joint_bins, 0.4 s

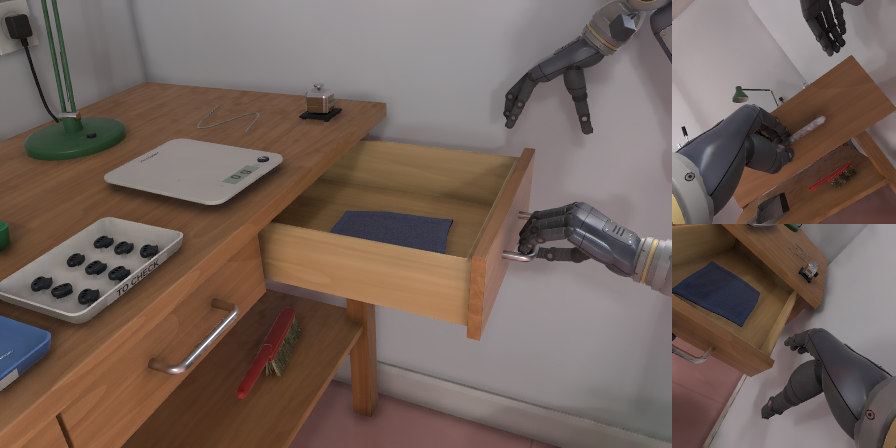R joints 87 25 -50 128 40 -105 -10, 356 -349 813, 0 0 -100, 100 0 0, 96, tips 15 -12 123, 21 106 124, 4 106 125, -13 107 122, -28 104 102. L joints -52 7 -38 75 -89 -80 100, 333 -155 702, 81 -14 -57, -57 10 -82, 9, tips 16 -36 123, 22 -62 126, 4 -58 125, -13 -57 122, -28 -62 110. Torso joints 435. Camera 259 604 1160, 40 -77 -49, -90 -43 -6

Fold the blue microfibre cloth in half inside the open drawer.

128 128 128 128 128 128 128 255 128 128 128 128 128 128 128 128 128 128 128 128 128 128 128 128 126 128 134 127 127 124 66 127 130 128 127 130 126 128 126 128 128 126 128 128 127 127 128
